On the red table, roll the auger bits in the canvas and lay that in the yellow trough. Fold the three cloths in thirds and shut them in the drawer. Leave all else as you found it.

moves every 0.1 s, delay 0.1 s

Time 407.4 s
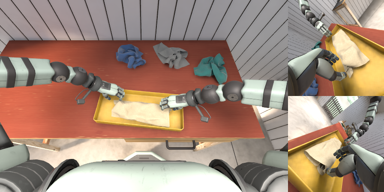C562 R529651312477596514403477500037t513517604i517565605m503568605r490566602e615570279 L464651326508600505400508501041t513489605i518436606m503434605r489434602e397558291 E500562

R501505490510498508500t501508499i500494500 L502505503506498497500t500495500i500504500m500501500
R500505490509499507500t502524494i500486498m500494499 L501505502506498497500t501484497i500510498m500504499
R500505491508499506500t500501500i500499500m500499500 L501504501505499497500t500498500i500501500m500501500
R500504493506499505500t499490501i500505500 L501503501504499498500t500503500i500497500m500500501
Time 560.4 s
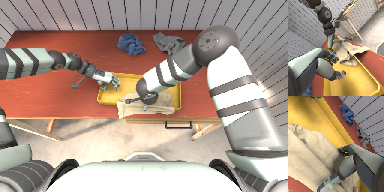C562 R503662331500599488506512599081t514472593i517587605m504586605r490585602e540556309 L460645337518598490402518502036t513485604i517436605m504436605r489436602e401558295 E500562

R501499495t499506504i500496502m500496501r500495501
R501499495498500501500t499506503
R501499495t500505503i500495501m500497500
R501499496t500505503i500496501m500497500
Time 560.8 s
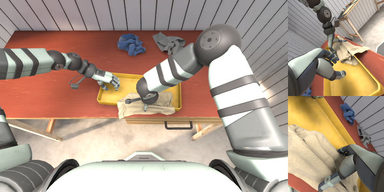C562 R503661329499599486506514599081t513477596i517584606m504582606r490583602e541556309 L460645336517598490402518502036t513485604i517436605m504436605r489436602e401558295 E500562

R501499497499500500500t500506503i500496501
Rt500506503i500496501m500498500
hold
Rt500505502i500495501m500498500
R501500498m500498500r500496500
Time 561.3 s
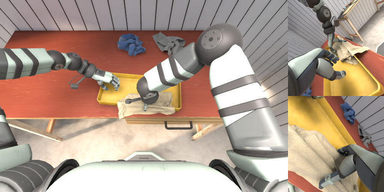C562 R503661329499599485506515599081t513482598i517582606m504581606r490583602e541556309 L460645336518598490402518502036t513485604i517436605m504436605r489436602e401558295 E500562

hold
Rt499500500i500499500m500500499
hold
Rt500500501i500499500
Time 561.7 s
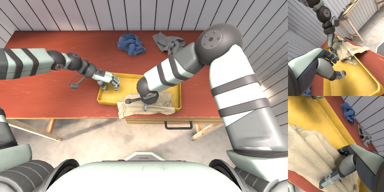C562 R503661329499599485506515599081t513481598i517581606m504580605r490581602e541556309 L460645336517598490402518502036t513485604i517436605m504436605r489436602e401558295 E500562

Ri500503499m500504499r500501500
R501499500t500499500i500511496m500512498r500511497
Rt500497499i500518493m500518495r500516496
R501497501t500497498i500516492m500516494r500516495
